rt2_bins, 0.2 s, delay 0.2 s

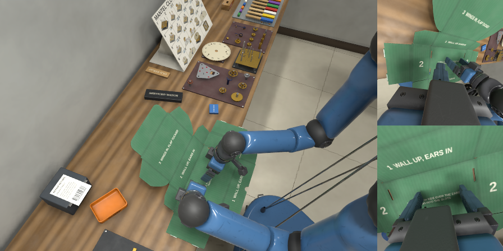R 444 -11 838, 26 -2 -96, -9 -100 0, 94. L 463 154 949, 20 -51 -84, -8 -86 50, 0. Base. Camera 350 492 1806, 20 -55 -81, -93 -36 1

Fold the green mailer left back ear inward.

0 128 128 128 128 128 128 1 153 145 120 108 131 126 254 128 128 128
